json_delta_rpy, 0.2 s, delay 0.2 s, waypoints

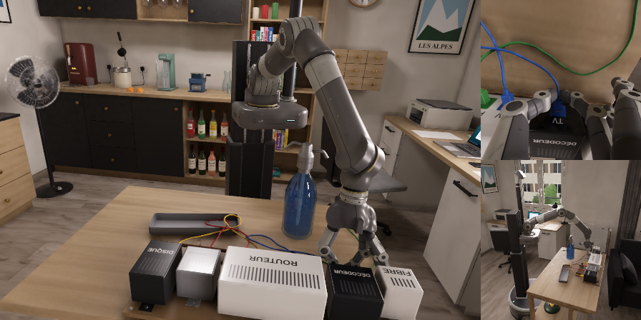R 745 31 848, 12 -3 -99, 26 97 0, 0, tips 0 -18 174, 30 100 175, 0 5 176, -30 99 175. Base. Camera 1278 -368 1354, -91 21 -36, 21 98 4

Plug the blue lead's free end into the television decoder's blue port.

{"arm": {"position": {"x": 22.7, "y": -8.0, "z": 1.6}, "rotation": {"roll": 0.0, "pitch": -0.7, "yaw": 0.4}, "thumb": {"thumb_x": 0.0, "thumb_y": 37.9, "thumb_z": -22.9}, "index": {"index_x": 0.0, "index_y": -0.6, "index_z": 0.3}, "middle": {"middle_x": 0.0, "middle_y": -51.0, "middle_z": -44.0}, "ring": {"ring_x": 0.0, "ring_y": -4.6, "ring_z": 2.0}}, "base": {"forward": -0.1, "left": 0.0, "turn_left": -0.1}}
